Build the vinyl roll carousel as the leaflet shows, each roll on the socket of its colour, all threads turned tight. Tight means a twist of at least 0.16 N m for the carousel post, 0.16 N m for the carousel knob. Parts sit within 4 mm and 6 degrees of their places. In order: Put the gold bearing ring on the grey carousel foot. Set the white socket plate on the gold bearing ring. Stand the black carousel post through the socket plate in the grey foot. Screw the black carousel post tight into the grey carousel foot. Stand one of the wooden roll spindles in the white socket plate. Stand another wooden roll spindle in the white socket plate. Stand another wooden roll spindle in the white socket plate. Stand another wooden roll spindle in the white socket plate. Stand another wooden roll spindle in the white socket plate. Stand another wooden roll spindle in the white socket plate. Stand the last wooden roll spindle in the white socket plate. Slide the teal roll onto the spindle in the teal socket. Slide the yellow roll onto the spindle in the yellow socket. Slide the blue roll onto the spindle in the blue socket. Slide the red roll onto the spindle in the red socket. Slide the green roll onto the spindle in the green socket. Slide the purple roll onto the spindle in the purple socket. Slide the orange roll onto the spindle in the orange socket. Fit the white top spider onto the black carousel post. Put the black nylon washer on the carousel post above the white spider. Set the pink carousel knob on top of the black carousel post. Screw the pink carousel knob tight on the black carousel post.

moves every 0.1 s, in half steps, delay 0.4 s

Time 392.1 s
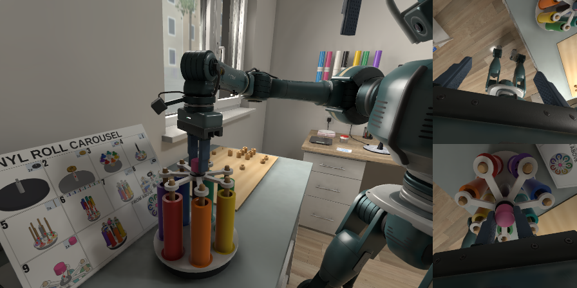C517 R491552369499600500439499579031e531509432 L552486326500600500468500595110e617448293

R500504500499614498500
R498504501499614498500
R500504500499614498500
R500504500499616498500
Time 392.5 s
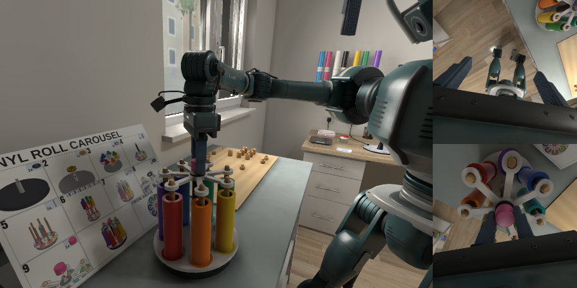C517 R491552369499600500477499597031e531509432 L552486326500600500468500595110e617448293

R500504500499614498500
R500504500499614498500
R500504500499614498500
R500504500499614498500
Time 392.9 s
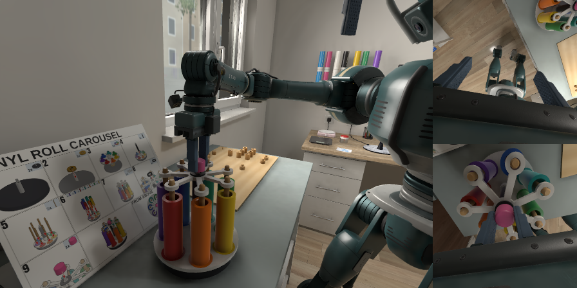C517 R491552369499600501565500576031e531510432 L552486326500600500468500595110e617448293

R500504500499614498500
R500504500499614498500
R500504500499614498500
R500502500499614498500
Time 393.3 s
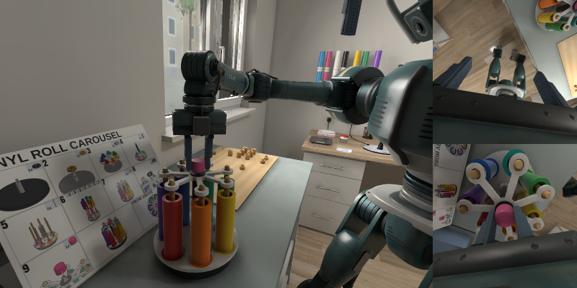C517 R491552369499600501600501502031e531510432 L552486326500600500468500595110e617448293

R500502500497614499500
R500502500497616499500
R500502500497614499500
R500502500497614499500
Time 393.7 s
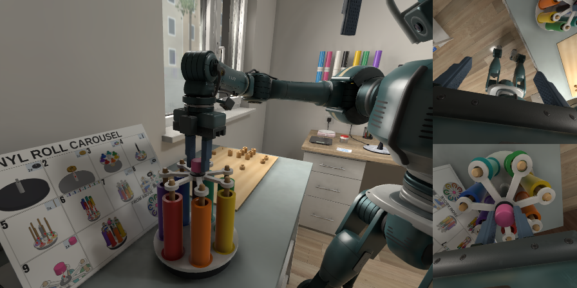C517 R491552369499600501576502436031e531510432 L552486326500600500468500595110e617448293

R500502500497614499500
R500502500497614499500
R500502500497614499500
R500502500497612499500
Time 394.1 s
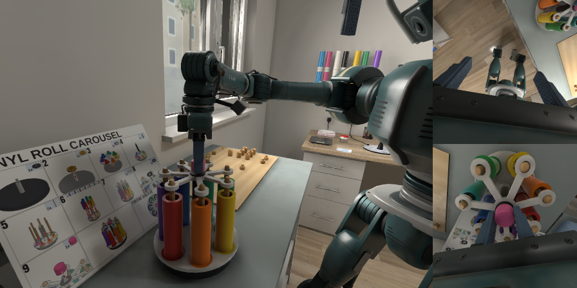C517 R491552369499600501503501400031e531511432 L552486326500600500468500595110e617448293

R500502500497614499500
R500502500500614500500
R500502500500606500500
R500502500500566500500
